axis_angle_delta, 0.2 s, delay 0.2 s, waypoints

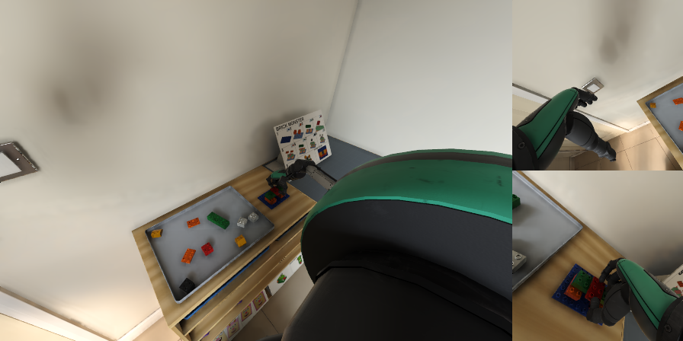R 433 -572 49, 1 2 -100, 100 -3 1, 20, tips 17 23 107, 17 70 107, 6 45 64, -10 43 56, -22 42 51. L 493 72 521, 1 1 -100, -100 0 -1, 96, tips 15 12 123, 21 -106 124, 4 -106 125, -13 -107 122, -28 -104 102. Base. Head -45 37. Camera 70 -61 645, 55 -57 -61, -71 -70 2

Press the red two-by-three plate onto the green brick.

right position: 0.1 0.0 -1.3; rotation: 0.04 1.00 0.00 3.5; gripper: 0.4; thumb: 0.1 0.7 -0.2; index: 0.1 -0.7 -0.2; middle: 0.0 0.0 0.0; ring: 0.0 0.0 0.0; little: 0.0 0.0 0.0
left position: 0.1 -0.1 0.0; rotation: -0.71 0.70 0.05 0.8
base: 0.0 0.0 0.0
head: 0.3 -0.2
